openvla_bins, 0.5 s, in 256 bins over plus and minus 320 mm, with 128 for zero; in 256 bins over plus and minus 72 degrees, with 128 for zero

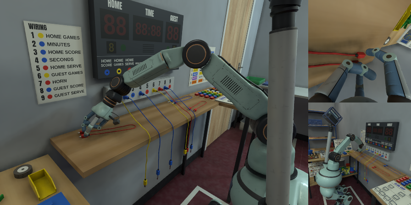R -290 133 763, -56 83 -3, -67 -47 -57, 38, tips 0 28 103, 23 13 147, -23 13 147. Base. Camera 1262, 5 -95 -32

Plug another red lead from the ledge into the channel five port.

127 132 129 128 127 128 65 128 128 128 126 127 128 130 127 128 128 128 128
